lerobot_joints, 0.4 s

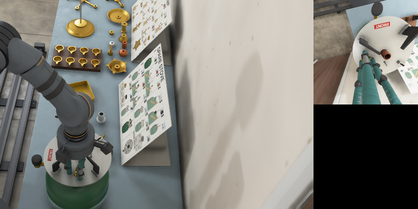R joints 12 5 17 119 -13 51 119, 507 -120 275, 1 0 -100, -51 86 0, 27. Torso joints 830. Camera 568 -783 1391, 13 64 -76, 99 -3 15
{"j1.pos": 12.0, "j2.pos": 5.0, "j3.pos": 16.6, "j4.pos": 119.0, "j5.pos": -13.0, "j6.pos": 51.1, "j7.pos": 118.8, "grip.pos": 21, "t1.pos": 829.7}

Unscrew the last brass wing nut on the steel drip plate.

{"j1.pos": 12.0, "j2.pos": 5.0, "j3.pos": 16.6, "j4.pos": 119.0, "j5.pos": -13.0, "j6.pos": 51.1, "j7.pos": 118.8, "grip.pos": 7, "t1.pos": 829.7}
